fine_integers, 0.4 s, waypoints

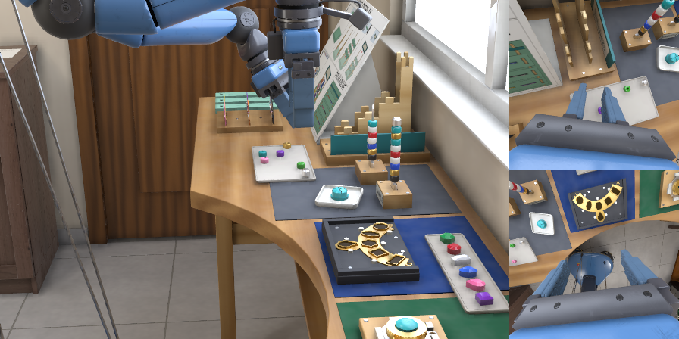R 566 -2 228, 1 1 -100, 28 -96 -1, 94. L 469 430 81, 55 -5 -83, -9 -100 0, 30. Base. Camera 804 -1115 553, -25 90 -35, 97 26 -3
56624,-199,22765,-31027,-4409,-250,9400,46898,43033,8146,29760,-1350,8962,3011,0,0,0

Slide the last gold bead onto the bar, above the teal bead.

56638,-175,22749,-31037,-4405,-254,9400,44259,45471,5799,29871,-1297,8732,3011,-14,-3,-1
